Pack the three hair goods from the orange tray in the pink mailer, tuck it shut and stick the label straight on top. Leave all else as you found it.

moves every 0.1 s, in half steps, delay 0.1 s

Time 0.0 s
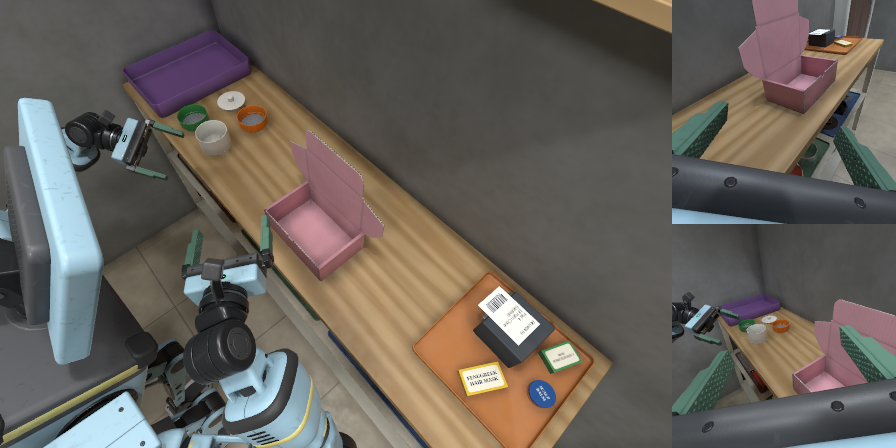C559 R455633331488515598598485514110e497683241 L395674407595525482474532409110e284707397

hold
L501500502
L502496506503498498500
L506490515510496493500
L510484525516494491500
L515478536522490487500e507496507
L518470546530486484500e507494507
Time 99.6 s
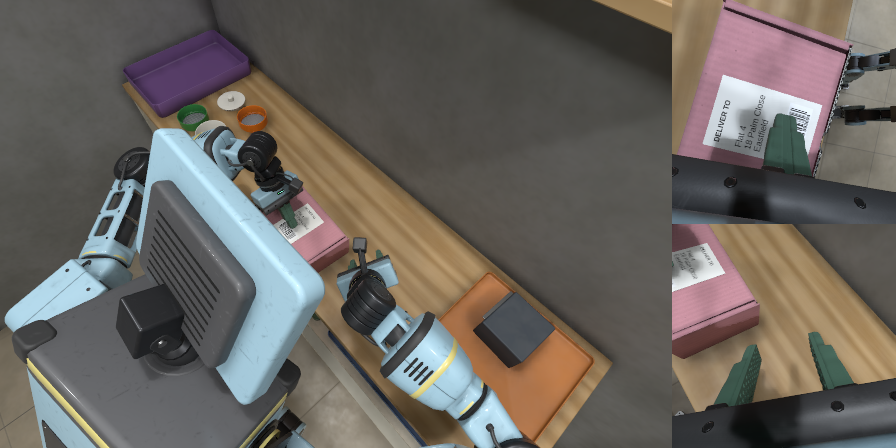C559 R517683340506568573592467522050e564659243 L468698369528591468425500434000e380670390

L491528494
L499524498
L500514500
L500508500
L500496500
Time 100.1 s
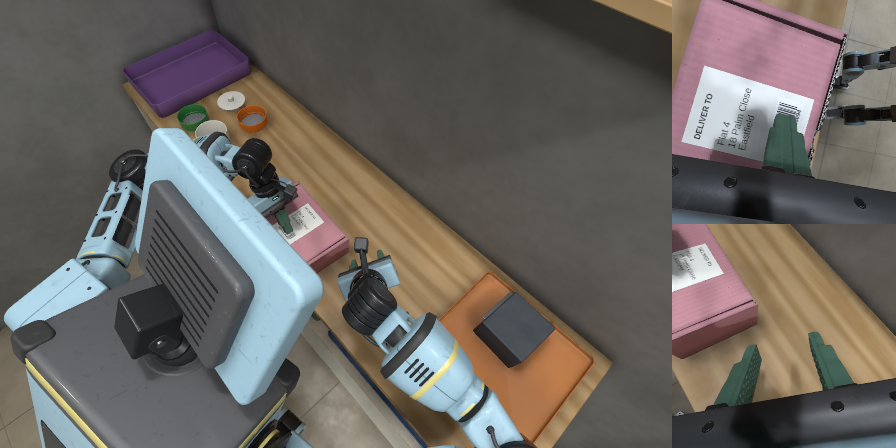C559 R517684340506568573592467522050e564659244 L467701368529590468425500434000e378672390

R501500502 L498478501501500502540
L486454515500500500540
L470442534500500500540
L450454555500500500531
L438470568
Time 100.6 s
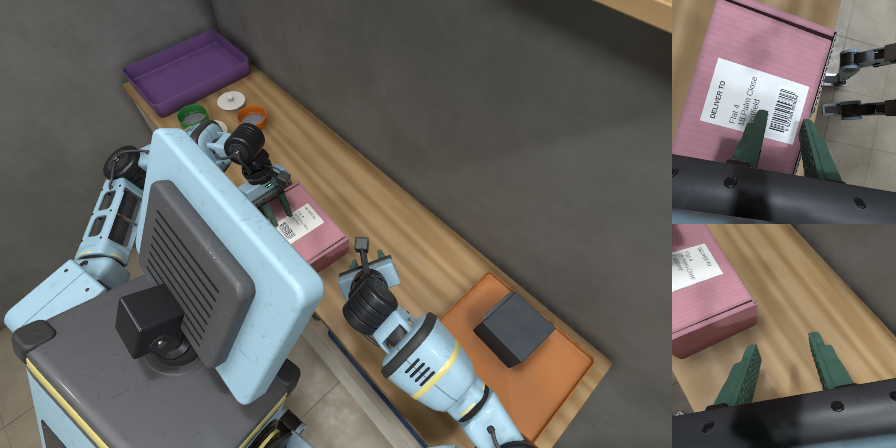C559 R517683340506568573592467522050e564659243 L461691375528591469425500434048e374668390

L430480574e442492494
L428482575e447492494
L430482574e453492492
L430482574
L433480572
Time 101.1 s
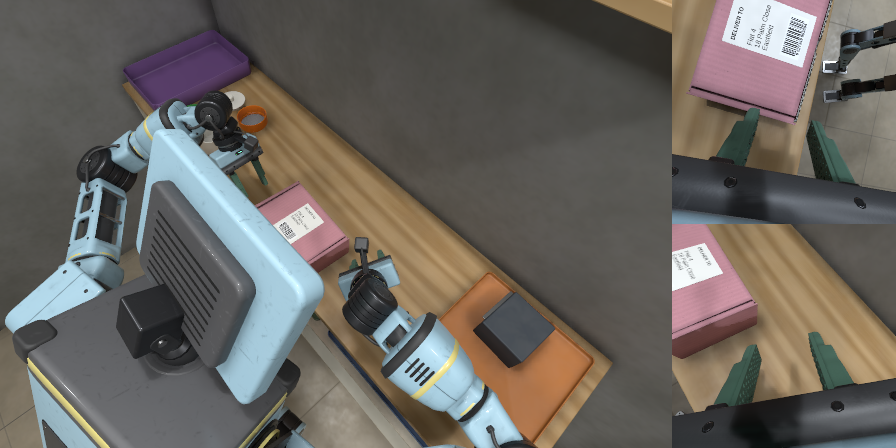C559 R517683341506568573592467522050e564658243 L442685395529590468425501434050e360666388

L438486565
L452486553
L468492535
L486496515
L496498505
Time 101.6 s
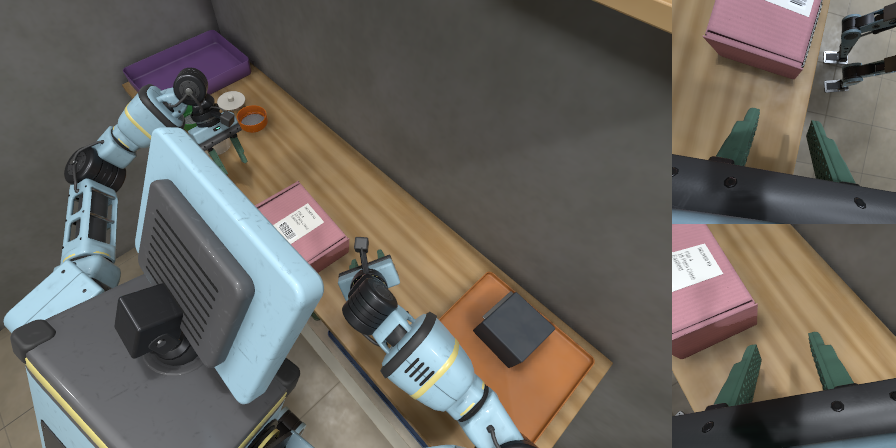C559 R517684341506568573592467522050e564658243 L431683406528590468425500434050e356665387

L500500500
hold
hold
hold
hold
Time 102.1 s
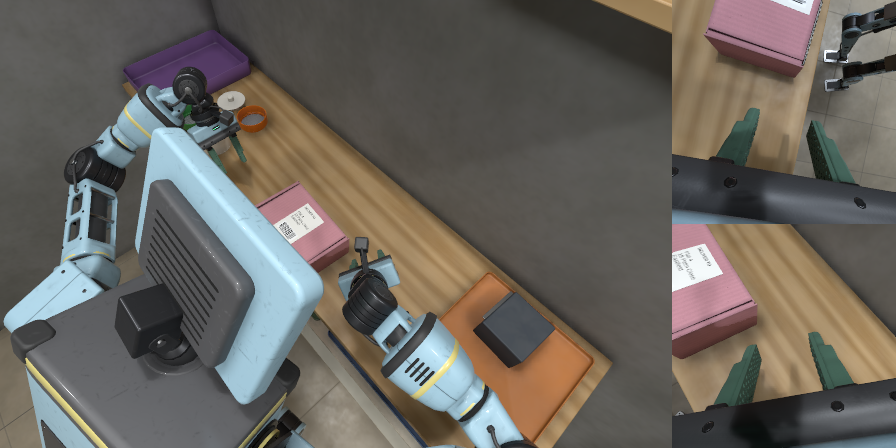C559 R517684341506568573592467522050e564658243 L431683406528591468425500434050e356665387

hold
hold
hold
hold
hold
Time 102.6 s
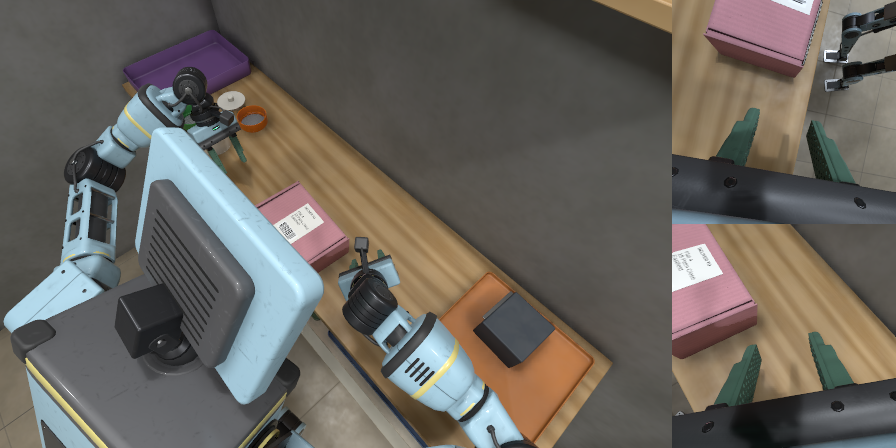C559 R517684341506568573592467522050e564658243 L431683406528591468425500434050e356665387

done
